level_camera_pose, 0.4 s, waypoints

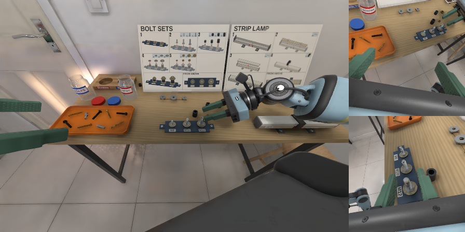R 118 312 293, -88 47 2, 4 2 100, 37. L -231 155 132, 45 64 62, 82 -3 -57, 110. Base. Head -20 48. Camera 1180, 0 74 67, 100 0 0
R530578323412547502504502600037 L442539283545564562582497443110 B500500500 E500500

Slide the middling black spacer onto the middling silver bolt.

R535569335429564528542508590037
